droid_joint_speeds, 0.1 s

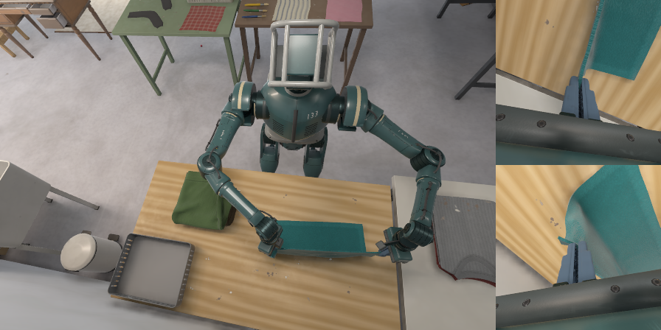R joints 93 15 -99 70 -87 75 -16, 571 -39 994, 13 10 -99, -94 33 -9, 3. L joints 67 59 -59 84 82 -86 -63, 537 369 1000, 19 -15 -97, -98 -13 -17, 3. Torso joints 439. Base. Camera 705 -2 2035, -41 -17 -90, -15 98 -11

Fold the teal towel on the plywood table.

[-0.07, -0.10, -0.01, -0.23, -0.01, -0.04, -0.13, 0.98, -0.01, -0.12, -0.02, -0.20, -0.05, 0.06, -0.10, 1.00, 0.000, 0.000, 0.000, 0.00]
